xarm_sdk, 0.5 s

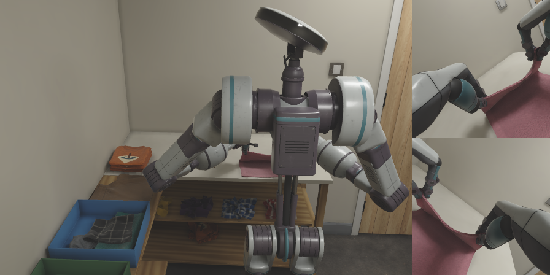R 670 -112 911, 42 10 -90, 88 21 43, 0, tips 21 47 154, 30 64 155, 5 59 153. L 659 108 910, 41 -9 -91, -89 18 -42, 0, tips 23 -46 154, 30 -61 155, 7 -62 155. Base. Camera -1224 227 1815, 91 5 -41, 5 -100 0
right.set_servo_cartesian([670.0, -112.1, 911.2, 154.6, -0.1, 103.6])
right.set_gripper_position(0)
right.move_thumb(21.2, 46.7, 154.3)
right.move_index(30.5, 64.2, 155.4)
right.move_middle(4.7, 58.6, 153.2)
left.set_servo_cartesian([659.0, 108.2, 910.4, -154.9, -0.4, -101.5])
left.set_gripper_position(0)
left.move_thumb(22.7, -46.3, 153.6)
left.move_index(30.0, -61.4, 154.6)
left.move_middle(7.5, -62.2, 155.1)
base.move(0.0, 0.0, 0.0)

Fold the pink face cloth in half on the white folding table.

right.set_servo_cartesian([633.0, -113.9, 886.7, 145.2, -0.1, 105.4])
right.move_thumb(25.8, 84.2, 137.7)
right.move_index(27.9, 38.4, 143.3)
right.move_middle(6.8, 50.3, 148.5)
left.set_servo_cartesian([616.9, 108.7, 886.6, -145.4, -0.3, -102.7])
left.move_thumb(25.9, -81.3, 138.3)
left.move_index(28.1, -38.3, 143.4)
left.move_middle(6.5, -51.1, 148.6)
base.move(0.1, 0.0, 0.0)
